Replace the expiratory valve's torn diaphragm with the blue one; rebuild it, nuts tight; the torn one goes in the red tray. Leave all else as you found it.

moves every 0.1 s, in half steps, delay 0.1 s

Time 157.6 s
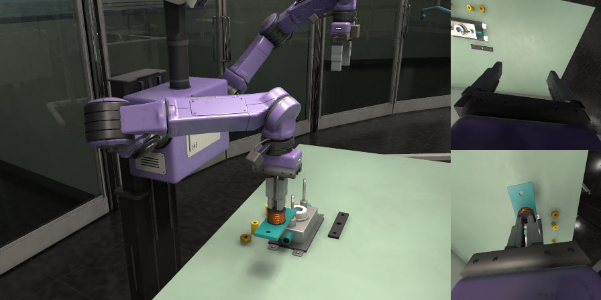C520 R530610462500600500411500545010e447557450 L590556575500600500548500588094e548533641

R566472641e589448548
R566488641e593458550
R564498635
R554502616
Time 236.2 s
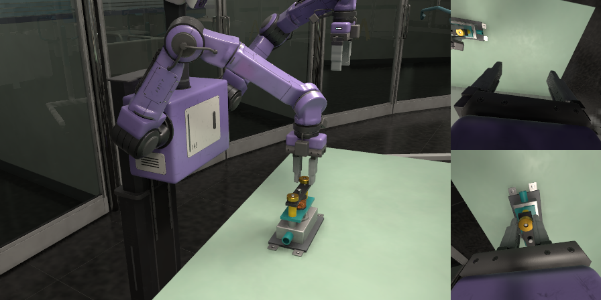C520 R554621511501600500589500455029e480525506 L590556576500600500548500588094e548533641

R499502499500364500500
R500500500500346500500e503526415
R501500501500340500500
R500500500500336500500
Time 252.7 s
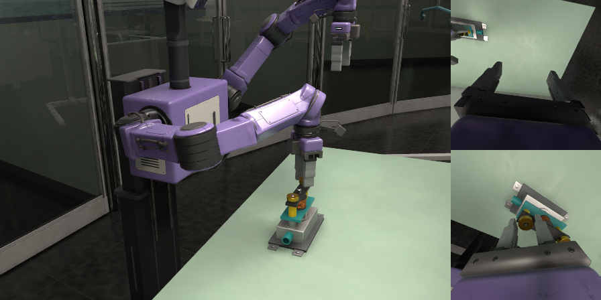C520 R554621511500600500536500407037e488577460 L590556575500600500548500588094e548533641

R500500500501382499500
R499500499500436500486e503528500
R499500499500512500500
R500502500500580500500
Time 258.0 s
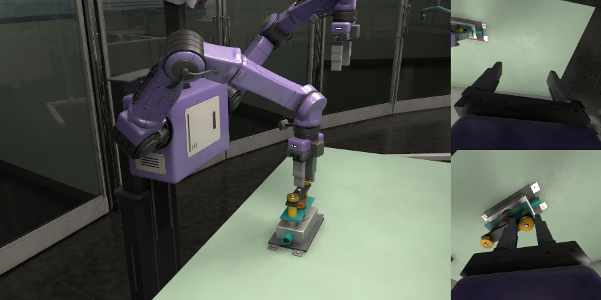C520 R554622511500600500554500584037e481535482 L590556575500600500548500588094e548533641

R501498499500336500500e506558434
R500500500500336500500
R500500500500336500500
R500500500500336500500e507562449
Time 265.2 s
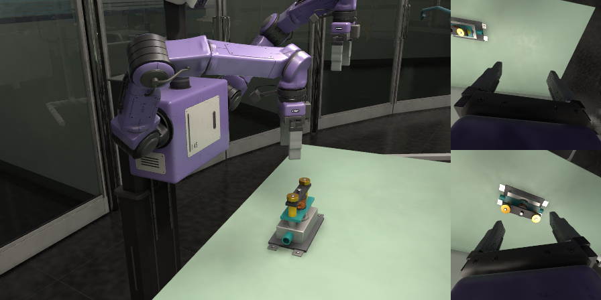C520 R540596502501600500494500600094e464533473 L590556575500600500548500588094e548533641

R460500475
R481500488
hold
hold
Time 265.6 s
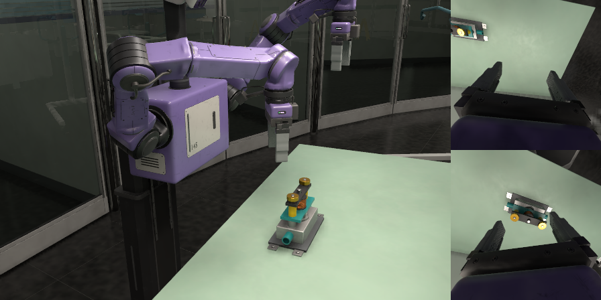C520 R534595498500600500494500600094e455534469 L590556575500600500548500588094e548533641

hold
hold
hold
hold
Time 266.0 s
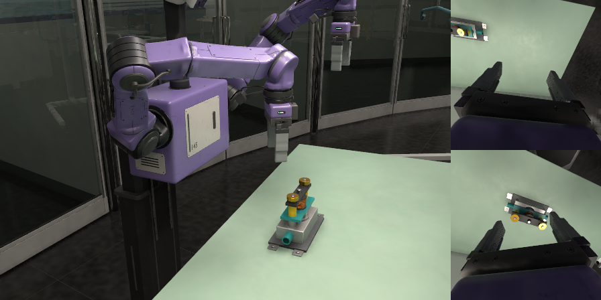C520 R533595498500600500494500600094e455533469 L590556575500600500548500588094e548533641

hold
hold
hold
hold
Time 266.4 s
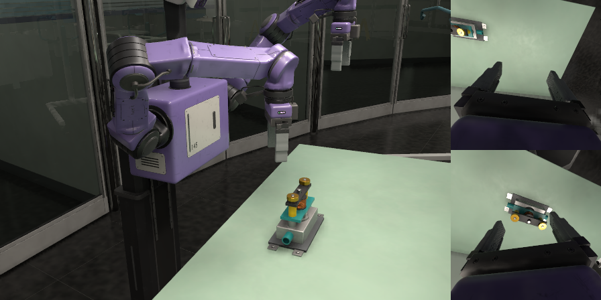C520 R533595498500600500494500600094e455533469 L590556575500600500548500588094e548533641

hold
hold
hold
hold
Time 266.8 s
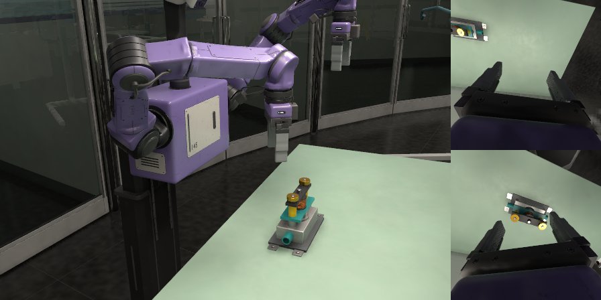C520 R533595498500600500494500600094e455533469 L590556575500600500548500588094e548533641

done
